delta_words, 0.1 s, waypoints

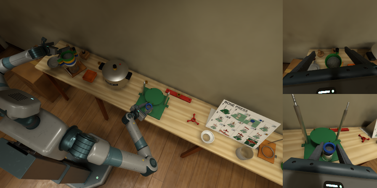R 121 1292 549, 63 50 59, 69 -1 -72, 55. L -592 1067 961, 23 58 79, 96 0 -28, 128. Base. Camera 1411, 4 89 45, 100 -5 0

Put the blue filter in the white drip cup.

R down 1 away 2 tipaway 0 close 4 L right 1 up 1 near 1 tipaway 0 B500500500
